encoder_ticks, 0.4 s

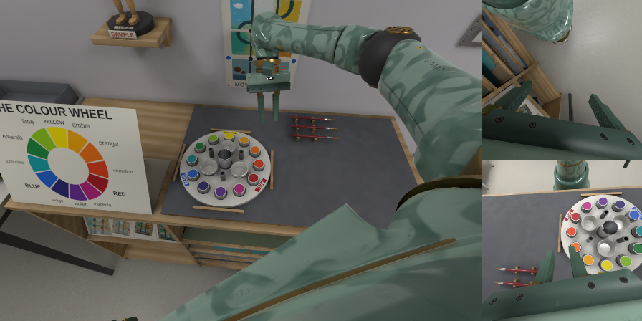R joints 80 43 -87 59 150 -129 86, 468 -337 982, -48 19 -86, 37 93 0, 28. L joints -24 14 -5 108 36 -85 43, 223 275 705, 10 -2 -99, -16 99 -4, 110. Torso joints 402. Base. Head -30 55. Camera 108 -36 1428, 50 -29 -82, -50 -87 0
2955,2533,1059,2721,3757,578,3023,28,1775,2211,1995,3271,2453,1075,2537,110,402,0,0,2048,1706,2675

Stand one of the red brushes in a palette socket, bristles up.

2929,2661,1084,2717,3808,740,3188,28,1775,2211,1995,3272,2453,1075,2537,110,401,0,0,2048,1707,2674
